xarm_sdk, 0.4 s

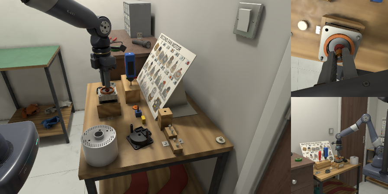R 434 248 137, 0 0 -100, 49 -87 0, 13. Base. Camera 435 -463 468, 20 85 -50, 97 -23 -1
arm.set_servo_cartesian([433.6, 248.2, 136.7, 180.0, 0.0, 29.5])
arm.set_gripper_position(98)
base.move(0.0, 0.0, 0.0)

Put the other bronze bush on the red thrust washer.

arm.set_servo_cartesian([433.8, 248.3, 126.5, 180.0, -0.1, 29.5])
arm.set_gripper_position(0)
base.move(0.0, 0.2, 0.0)
